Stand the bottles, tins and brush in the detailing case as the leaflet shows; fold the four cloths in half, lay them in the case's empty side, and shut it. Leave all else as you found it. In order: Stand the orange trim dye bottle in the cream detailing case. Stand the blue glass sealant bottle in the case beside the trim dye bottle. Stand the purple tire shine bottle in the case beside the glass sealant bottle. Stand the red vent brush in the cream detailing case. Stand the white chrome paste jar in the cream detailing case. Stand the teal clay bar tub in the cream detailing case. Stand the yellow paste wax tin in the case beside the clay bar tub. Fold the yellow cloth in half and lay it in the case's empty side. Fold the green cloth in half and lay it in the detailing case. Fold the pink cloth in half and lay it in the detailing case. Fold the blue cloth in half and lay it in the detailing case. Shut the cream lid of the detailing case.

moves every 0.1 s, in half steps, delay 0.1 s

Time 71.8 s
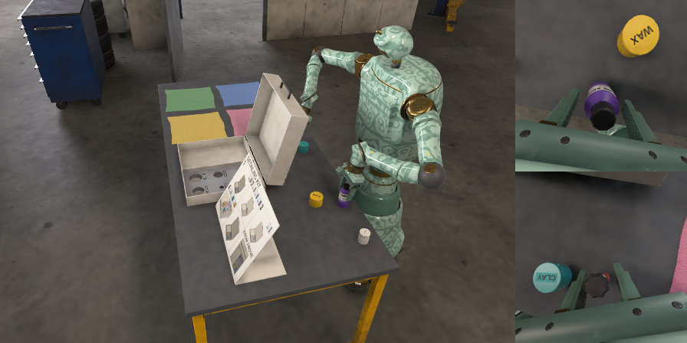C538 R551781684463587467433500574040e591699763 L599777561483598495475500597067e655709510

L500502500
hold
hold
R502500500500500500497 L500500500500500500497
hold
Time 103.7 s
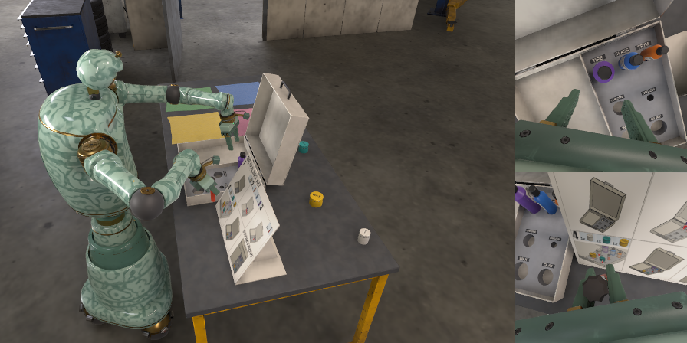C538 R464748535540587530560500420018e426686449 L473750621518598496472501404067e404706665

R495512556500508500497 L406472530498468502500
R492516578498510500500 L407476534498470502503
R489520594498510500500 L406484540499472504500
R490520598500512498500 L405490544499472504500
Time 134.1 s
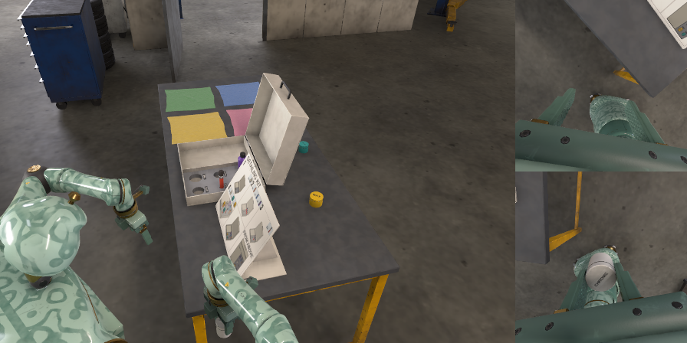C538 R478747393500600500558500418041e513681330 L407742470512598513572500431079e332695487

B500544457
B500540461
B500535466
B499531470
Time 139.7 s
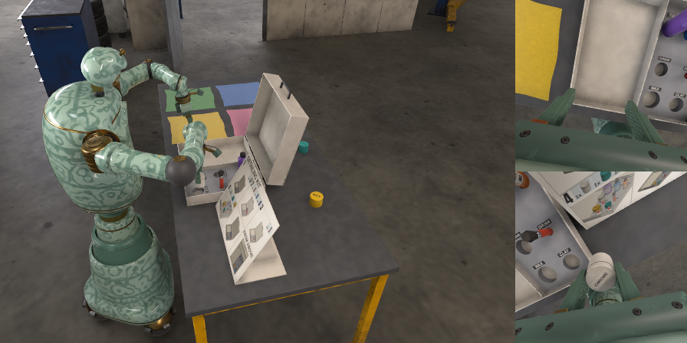C538 R446747557499600499494499400041e447682488 L426742646517598504523500403079e372695701

R511502602502524498500
R513502600502522498500
R515508599502522498500
R518516597502522498500
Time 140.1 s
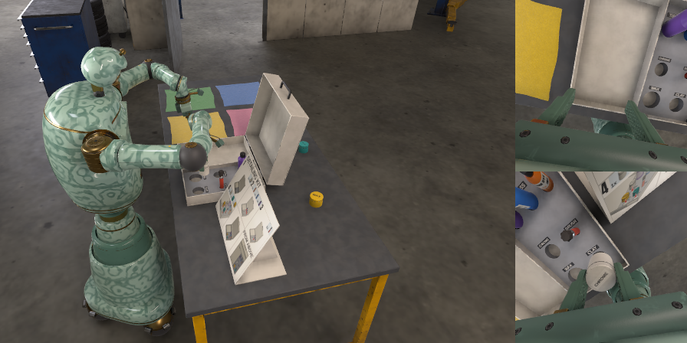C538 R448748575500600499480499402041e451684503 L426742646517598504523500403079e372695701

R525526592502522498500
R530534587500520498500
R531544579500518498500
R529554569502516498500
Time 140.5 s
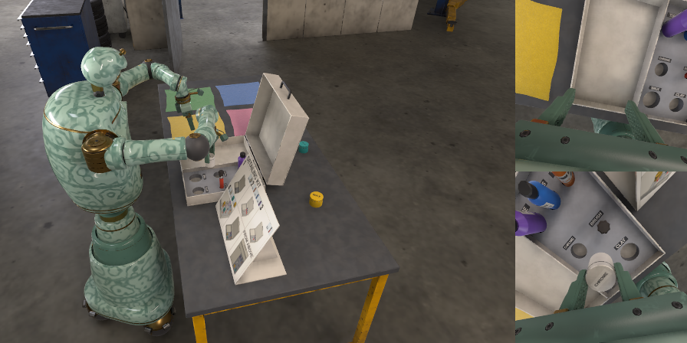C538 R454754597499600499463499407041e449690528 L426742646517598504523500403079e372695701

R523566547502512498500
R517572526
R512560511500502498500
R507540503
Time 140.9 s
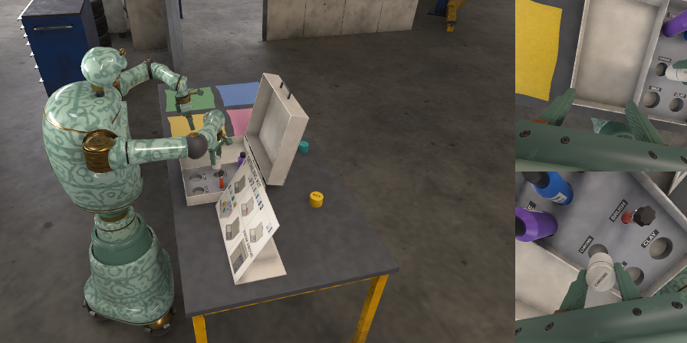C538 R458766605499600500457499410041e447697535 L426742647517598504523500403079e372695701

R502520498
hold
hold
R500498500
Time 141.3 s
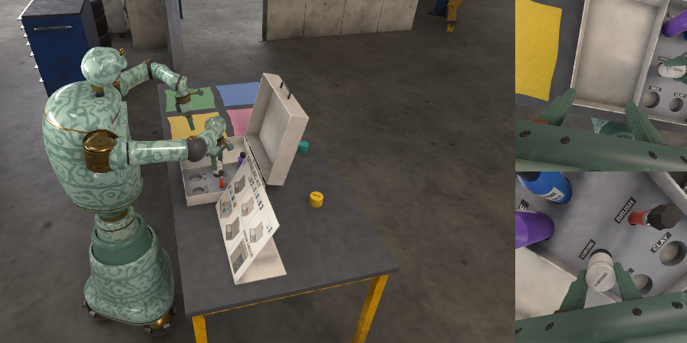C538 R459772606500600500457500410041e446700537 L426742646517598504523500403079e372695701

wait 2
R498502500
R498504500
R500508500
R500508500
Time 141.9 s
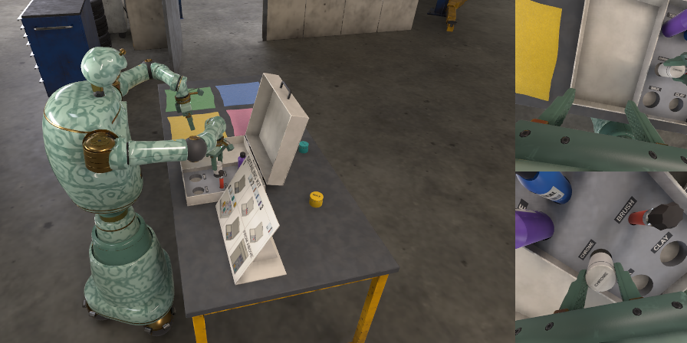C538 R459773606500600500457500410041e446701537 L426742646517598504523500403079e372695701

R498510500
R498510500
R500510500
R500510500
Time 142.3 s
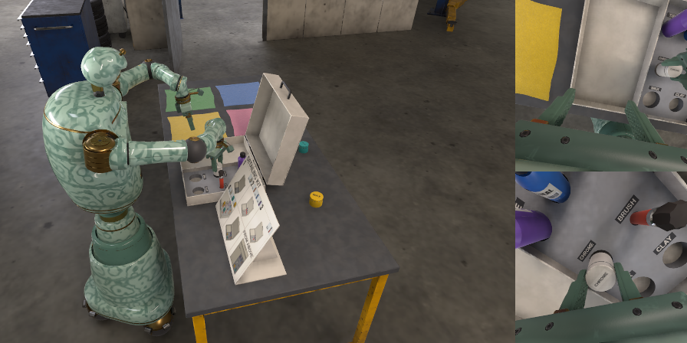C538 R459775606500600500457500410041e445702537 L426742646517598504523500403079e372695701

R498510500
R498510500
R500510498e498516498
R500512498e496516497
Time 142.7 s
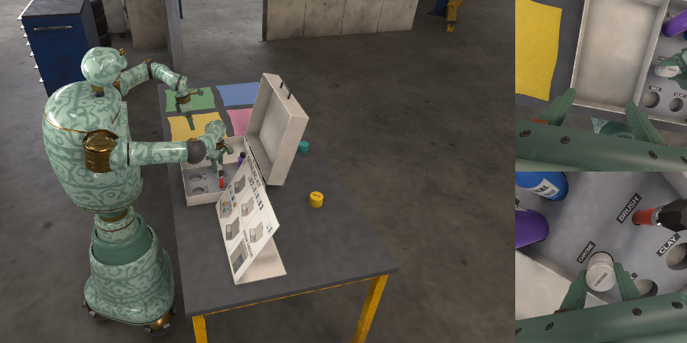C538 R459778606500600500457500410041e445704538 L426742646517598504523500403079e372695701

R500512498
R500510500
R498510500
R498510500
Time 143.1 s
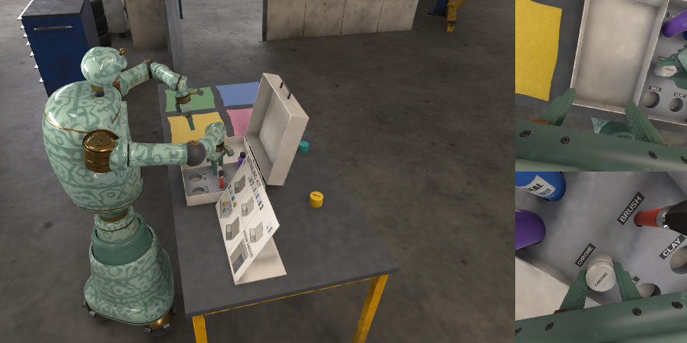C538 R459780606500600500457500410041e444706538 L426742646517598504523500403079e372695701

R498510500
R500510500
R500510500
R500498500
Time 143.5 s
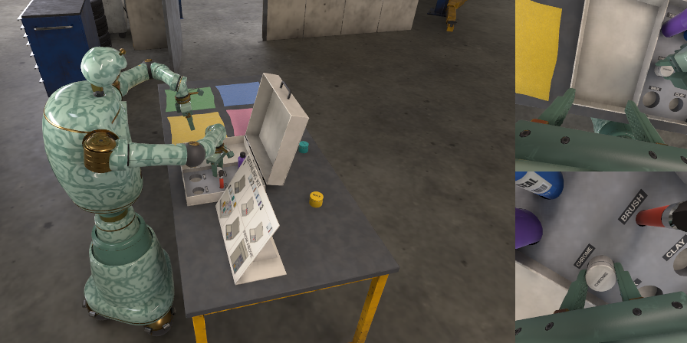C538 R459782606500600500457500410041e444707538 L426742646517598504523500403079e372695701

hold
hold
hold
hold
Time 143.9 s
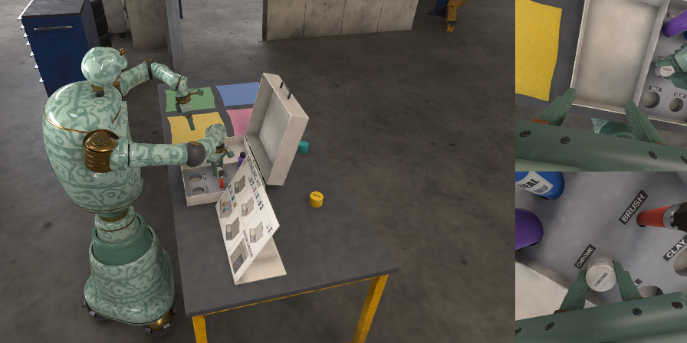C538 R459782606500600500457500410041e444707538 L426742647517598504523500403079e372695701

hold
R500500500500500500515
hold
hold
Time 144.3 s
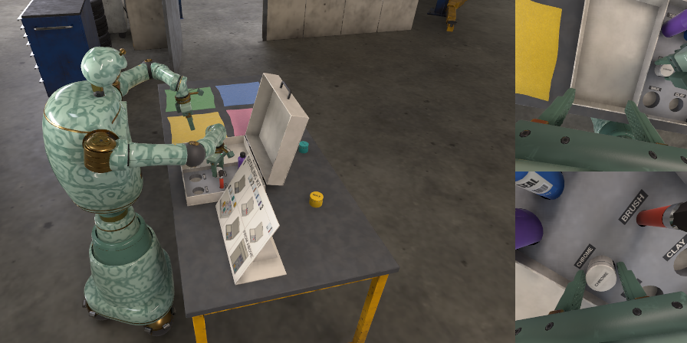C538 R459782606500600500457500410056e444707538 L426742646517598504523500403079e372695701

R498498500
hold
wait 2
R500486498
R498468498
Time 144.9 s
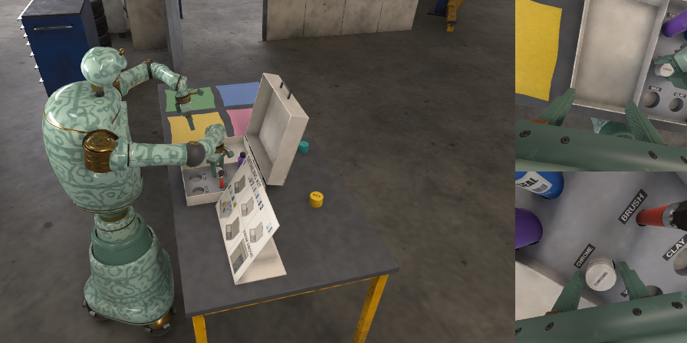C538 R459781606500600500457500410056e444706538 L426742646517598504523500403079e372695701

R498440500
R496418497
R494410489500498500500
R490414478500494500504
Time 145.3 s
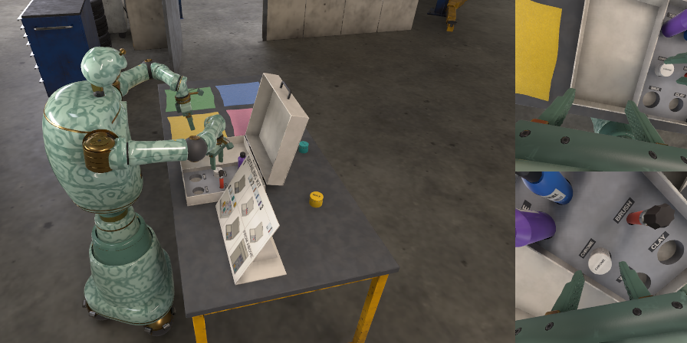C538 R458768606500600500457500410056e446700536 L426742647517598504523500403079e372695701

R482426458500488502500
R472440435500484502505
R467448420500480502500
R467454416500476502500e510472416
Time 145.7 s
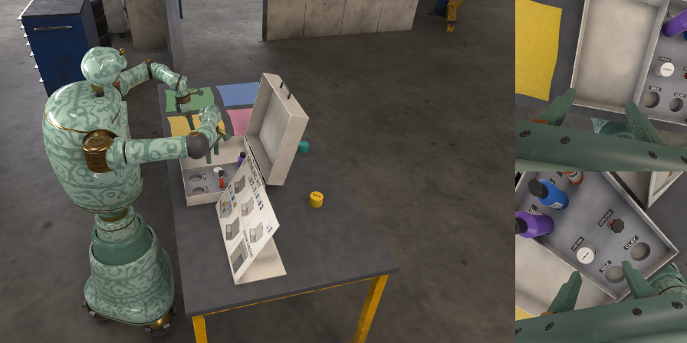C538 R453752593500600500467500405064e450687521 L426742646517598504523500403079e372695701

R472464413500474502500
R480474406500472502504
R485484399500470500500
R489492398500470500500
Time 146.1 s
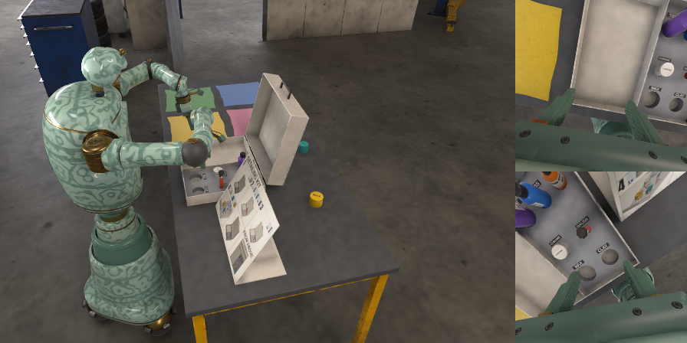C538 R449746577500600501484501401068e451683507 L426742647517598504523500403079e372695701

R491494398498468502500
R493494399498468502503
R493496401498470502500
R494496407500472502500
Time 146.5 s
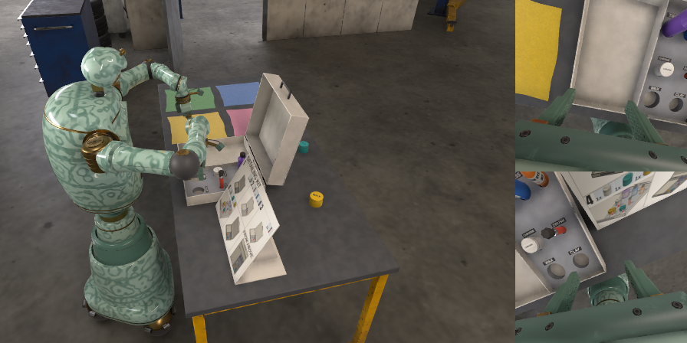C538 R448745556500600501507501400071e446680486 L426742647517598504523500403079e372695701

R495498430500478502500
R497498455498486500500
R498500477498492500500
hold
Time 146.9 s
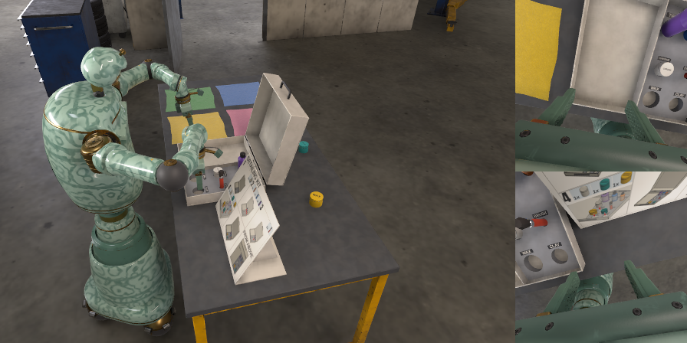C538 R447744542500600501521501402071e439679471 L426742646517598504523500403079e372695701

hold
hold
B500499500
B499497501
B497493502
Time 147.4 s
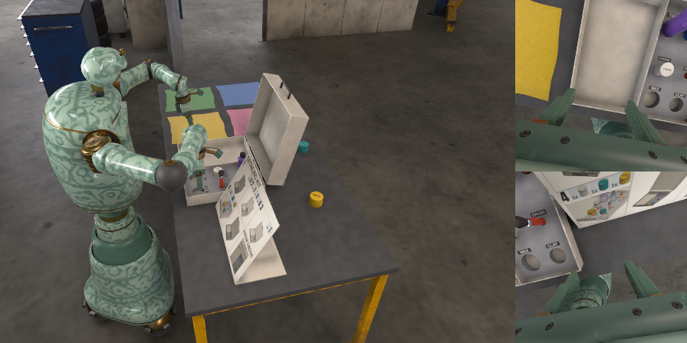C538 R447744542500600500521500402071e439679470 L426742646517598504523500403079e372695700

B496490503
B495486504
B494482505
B493479506
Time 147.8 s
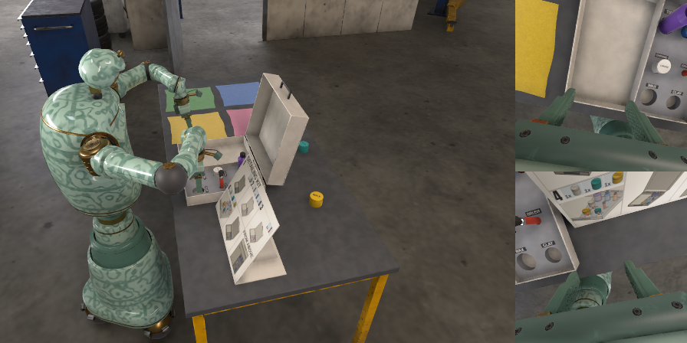C538 R447744537500600500522500403071e440679465 L424742641517598504525500403079e370695694

B491476507
B490472508
B489469508
B488467509
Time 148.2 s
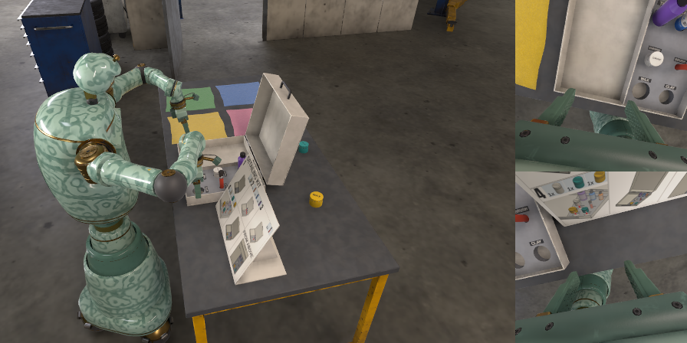C538 R446744527500600500524500403071e441679455 L421742631517598504527500404079e366695683

B487464510
B486460511
B486458512
B485456512
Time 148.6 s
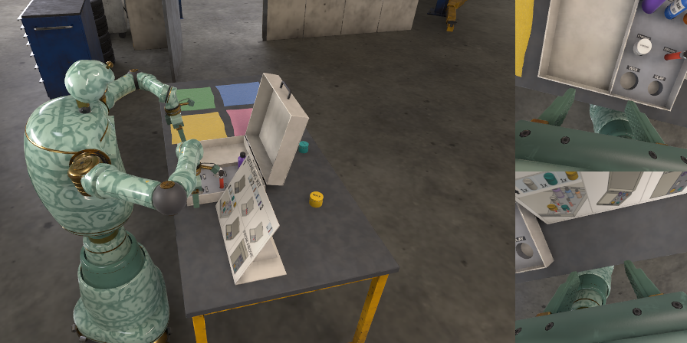C538 R446744513500600500528500404071e443679441 L418742616517598505530500405079e361695667

B484454513
B483452514
B483450514
B482448514
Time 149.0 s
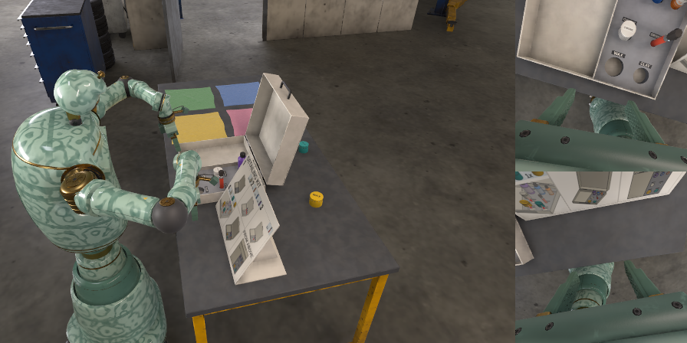C538 R446744499500600500531500405071e445679429 L415742600517598506533500406079e356695652

B482448514
B481446515
B481445516
B481445516
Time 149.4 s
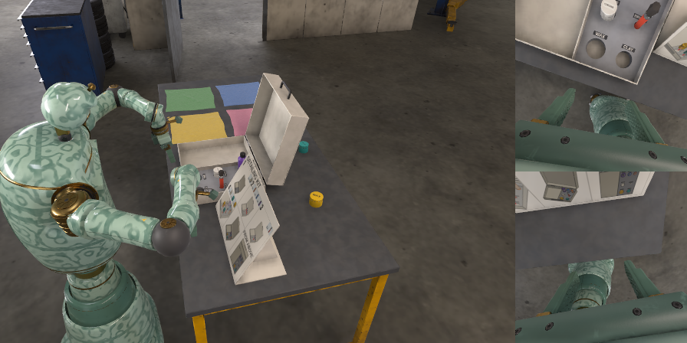C538 R447744480500600500535500406071e449679410 L411742580516598506537500407079e351695629

B481445515
B481445515
B481445515
B481445515
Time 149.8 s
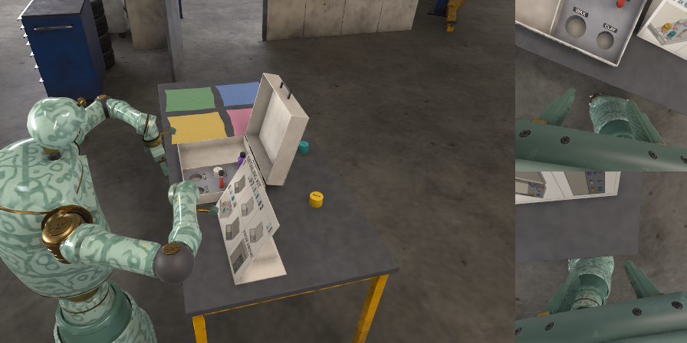C538 R449744457500600500540500408071e455679386 L408742556516598507542500409079e345695598

B481445515
B481447515
B482448515
B483450514
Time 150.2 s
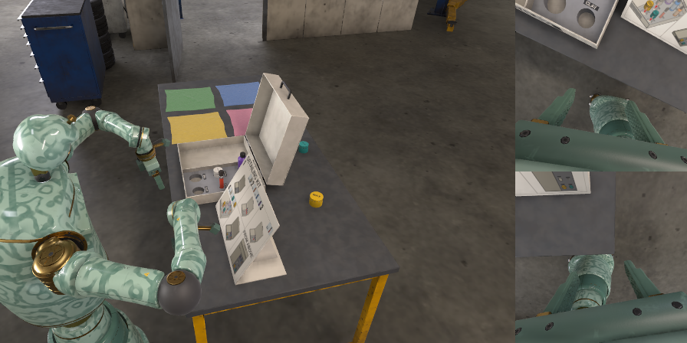C538 R452744438500600500544500410071e461679367 L407742534516598508546500411079e342695574

B483451514
B483453513
B484455513
B485457512
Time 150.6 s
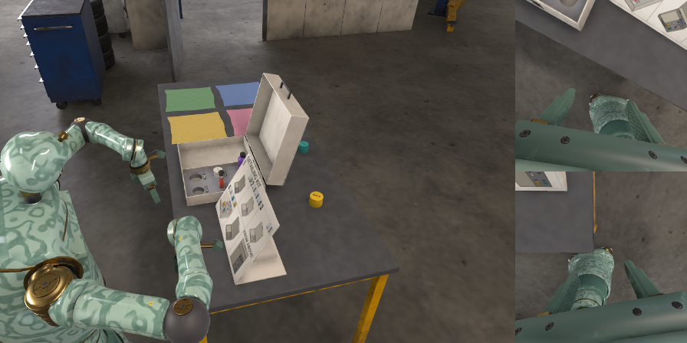C538 R455744423500600500547500412071e466679354 L406742518515598508549500413079e340695558

B486459511
B487461510
B487465510
B488468509
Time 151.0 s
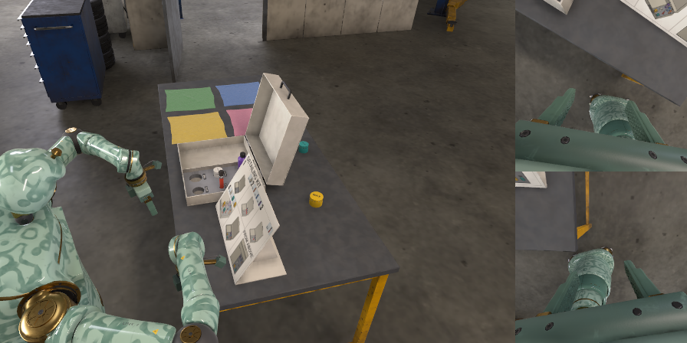C538 R458744409500600500550500413071e471679340 L407742502515598509551500414079e339695540

B490471509
B491474508
B492477506
B493481505
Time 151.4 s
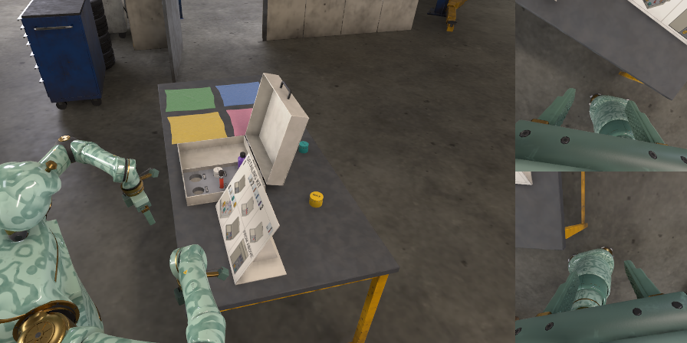C538 R460744399500600500552500414071e476679330 L407742491515598509554500416079e338695526

B494484504
B496488503
B497492502
B498495502
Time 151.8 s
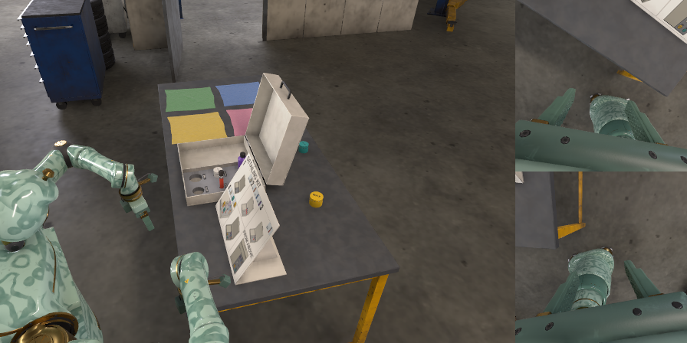C538 R462744394500600500553500415071e478679324 L407742485515598510555500416079e338695518

hold
B500495505
B501489511
B502482518
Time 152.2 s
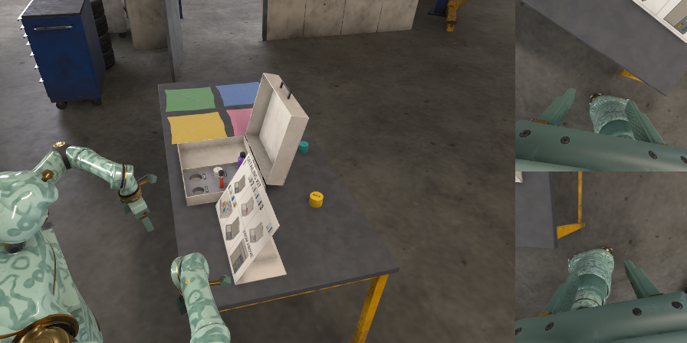C538 R463744394500600500554500416071e481679324 L406742484515598510556500417079e337695516

B502476523
B503470529
B503464536
B504459541
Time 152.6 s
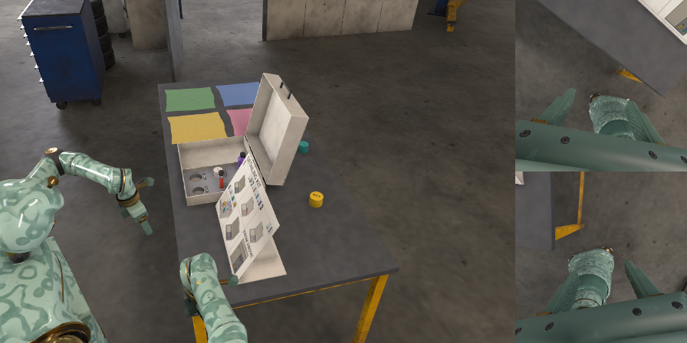C538 R468744393500600500560500420071e489679324 L406742479514598511561500421079e335695508

B505454546
B506449550
B506445555
B506442558
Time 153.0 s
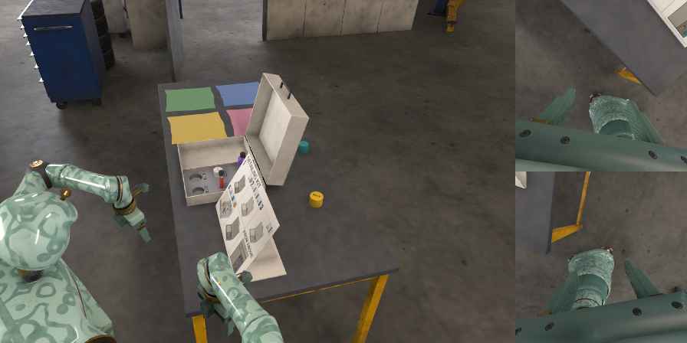C538 R479744393500600500570500429071e508679328 L405742470512598512572500430079e331695490

B507439561
B508436563
B508435564
B508434566
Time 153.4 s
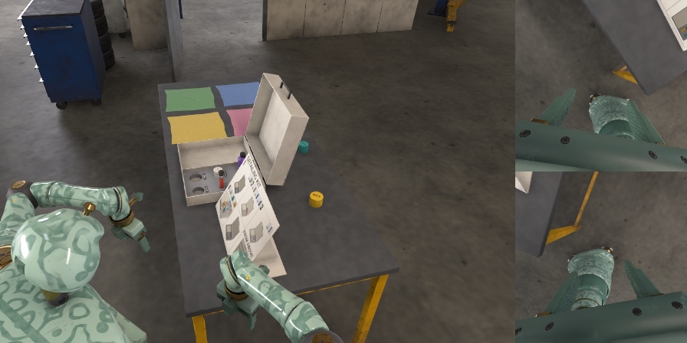C538 R492744396500600500582500443071e532679337 L406742458510598515583500444079e329695465

B508434566
B508434565
B508436564
B508437563
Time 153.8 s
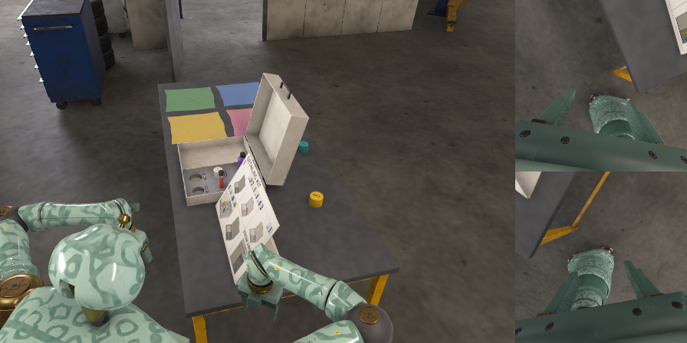C538 R506744401500600500591500459071e556679351 L409742446507598516592500461079e333695438

B507439560
B506443556
B506446554
B506450550
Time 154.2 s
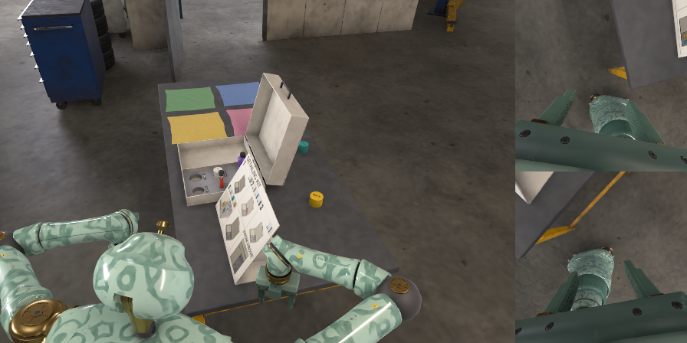C538 R518744409500600500597500478071e579679372 L415741434504598517598500480079e343695409

B505454545
B504459540
B503466534
B502472528
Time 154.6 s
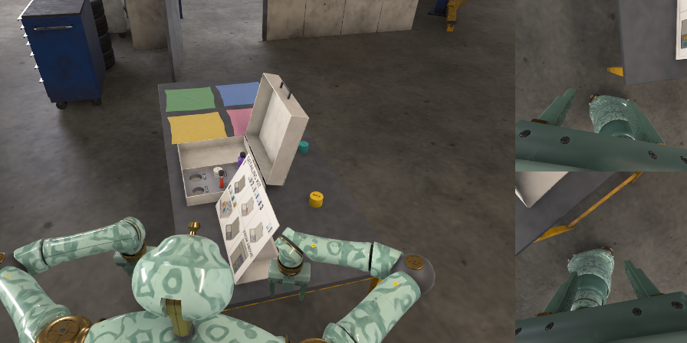C538 R524744415500600500599500488071e588679383 L419742429502598518600500491079e349695397

B502477523
B501484516
B501491509
B500496504
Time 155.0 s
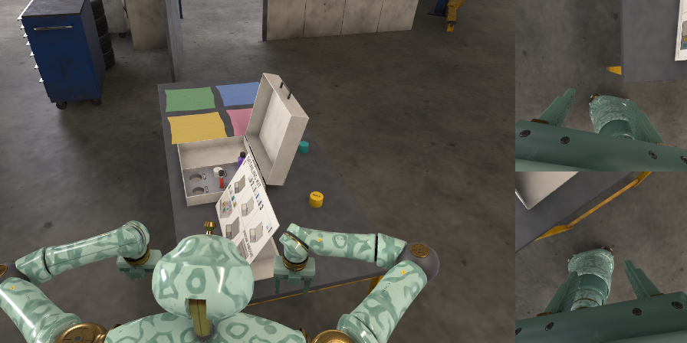C538 R528744418500600500600500495071e594679392 L422742425501598518600500497079e355695388

B500496502
B500492503
B500487505
B500482508
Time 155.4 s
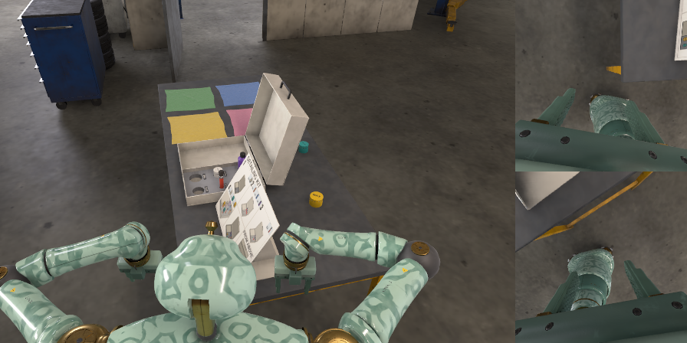C538 R529744418500600500600500495071e596679392 L422742425501598518600500498079e356695387

B500477510
B500472512
B501467514
B501462516
